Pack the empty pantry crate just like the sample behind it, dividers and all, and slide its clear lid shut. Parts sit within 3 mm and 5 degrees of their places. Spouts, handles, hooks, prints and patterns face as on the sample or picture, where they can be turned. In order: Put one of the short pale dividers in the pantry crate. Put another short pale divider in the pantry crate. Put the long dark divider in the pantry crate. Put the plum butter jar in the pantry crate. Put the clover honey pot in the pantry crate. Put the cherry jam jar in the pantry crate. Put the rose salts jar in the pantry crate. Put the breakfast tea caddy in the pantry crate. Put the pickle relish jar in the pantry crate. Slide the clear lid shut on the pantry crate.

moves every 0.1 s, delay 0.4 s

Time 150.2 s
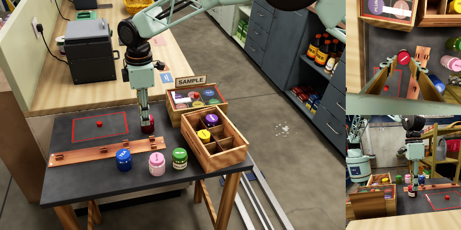C540 R474665442500600500524500403047e559527381

R504483500500481500500
R506485499500480500500
R508486499499480499500
R511488498499481499500
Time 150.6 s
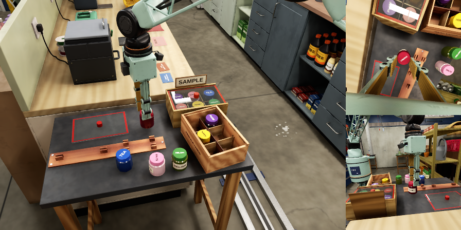C540 R474657442500600500544500410047e561523380

R513491498499481499500
R515490497500480500500
R517490497500480500500
R518492497500481499500
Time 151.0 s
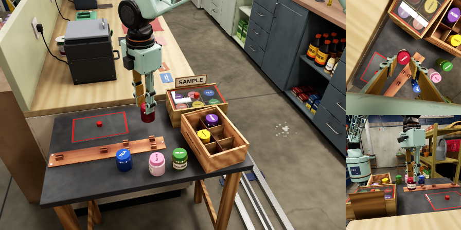C540 R476651442500600500568500426047e564517379

R518492498500481499500
R518493498499480499500
R518493498499480499500
R517492498499481499500
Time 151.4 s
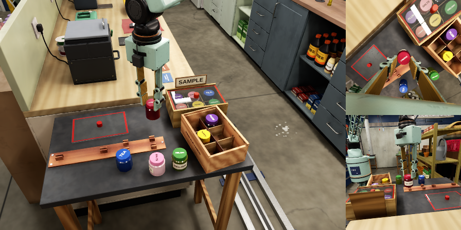C540 R482647440499600500586501449047e568510378

R517492497500481499500
R518491497500481499500
R518492497500480499500
R517493497500480499500
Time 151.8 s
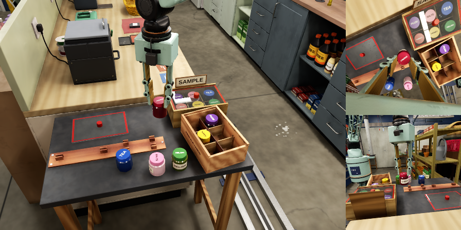C540 R489644440500600500597500475047e573503377

R518493497500480499500
R518494497500481499500
R518494498499481499500
R518495497499481499500
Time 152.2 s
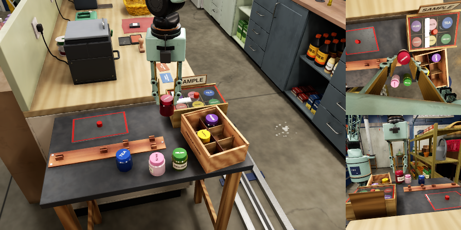C540 R497641439500600500600500503047e577497376

R517497497499480499500
R517497497500480500500
R517498498500481500500
R518500497500481499500
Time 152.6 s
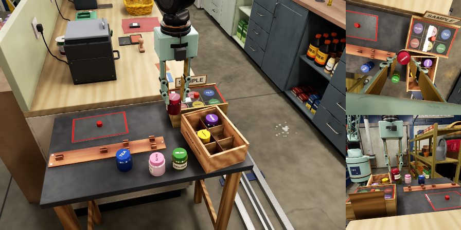C540 R503639437500600501596500528047e582491374

R517501497500480499500
R517501498500480499500
R518503498500481499500
R517504497499481499500
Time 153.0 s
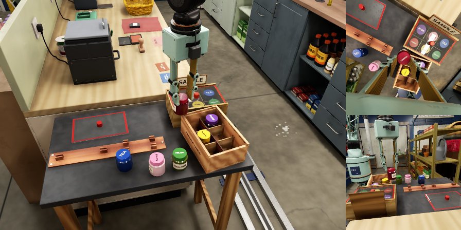C540 R511637436499600500582500557047e586486374

R516504497500482500500
R514504498500484500500
R511503498500488499500
R507503499500492499500
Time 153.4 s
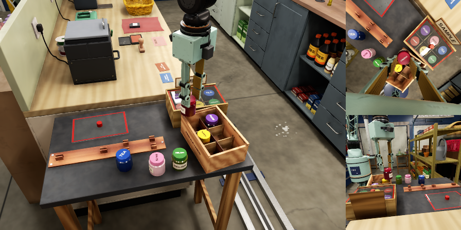C540 R517638435500600501565500576047e590483373

R503502499500496499500
R501500500
hold
hold
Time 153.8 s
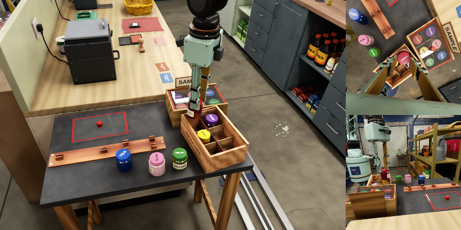C540 R524640434499600501544500590047e593481373

R500511500
R501523500
R501533500
R501533500
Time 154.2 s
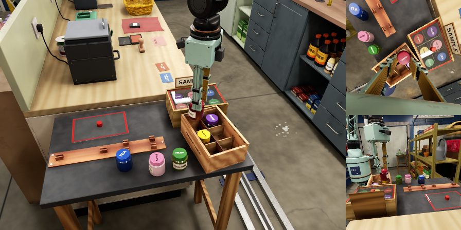C540 R525640434500600500540499592047e593481373

R500530500
R500526500
R500521499
R500519500
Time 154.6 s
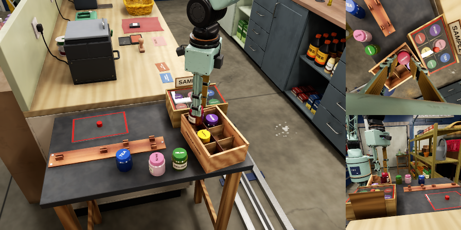C540 R525647434501600500540500592047e590485376

R500514500
R500510500
hold
R500501500
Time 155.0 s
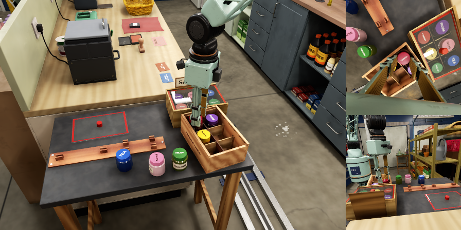C540 R525660434501600500540500592047e586491379

hold
hold
R500500500500500500510
R500500500500500500504
